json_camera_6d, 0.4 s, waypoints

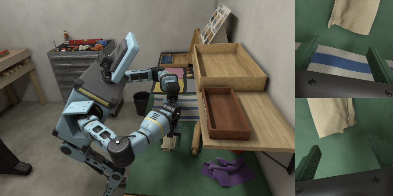R 122 241 1068, 4 85 52, 99 4 -14, 80. L 157 116 1269, 5 85 53, -98 -4 17, 80. Base. Camera 833, -8 -85 -52
{"right": {"position": [0.122, 0.241, 1.068], "rotation": [0.144, -0.521, 0.842, 0.989, 0.041, -0.144], "gripper": 0.080}, "left": {"position": [0.157, 0.116, 1.269], "rotation": [-0.166, 0.529, -0.832, -0.985, -0.043, 0.169], "gripper": 0.080}, "base": [0.000, 0.000, 0.000]}

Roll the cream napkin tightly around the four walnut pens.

{"right": {"position": [0.110, 0.242, 1.068], "rotation": [0.144, -0.524, 0.840, 0.986, 0.009, -0.164], "gripper": 0.080}, "left": {"position": [0.147, 0.115, 1.273], "rotation": [-0.165, 0.531, -0.831, -0.983, -0.016, 0.186], "gripper": 0.080}, "base": [0.000, 0.000, 0.000]}
